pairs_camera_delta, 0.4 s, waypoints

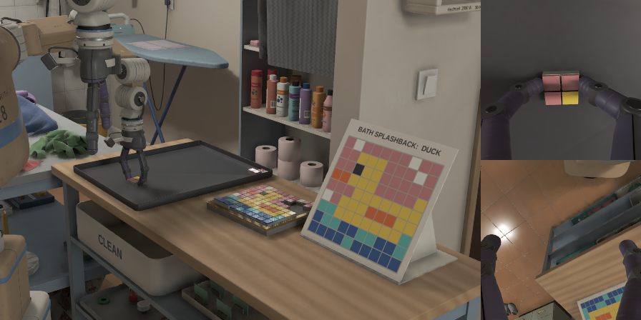R -239 -46 1174, -2 95 31, -4 -32 95, 126, tips 0 -74 146, 0 74 147. L -297 53 1943, -1 95 31, -71 -23 67, 35, tips 0 26 146, 0 -25 146. Base. Camera 688, 1 -95 -32

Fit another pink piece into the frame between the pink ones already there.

R: position x=+0 y=+0 z=+0 index index_x=+0 index_y=+0 index_z=+0 | L: position x=+0 y=-3 z=-1 grip=-15 thumb thumb_x=+0 thumb_y=-9 thumb_z=-2 index index_x=+0 index_y=+13 index_z=-3 | base forward=+0 left=+0 turn_left=+0.0
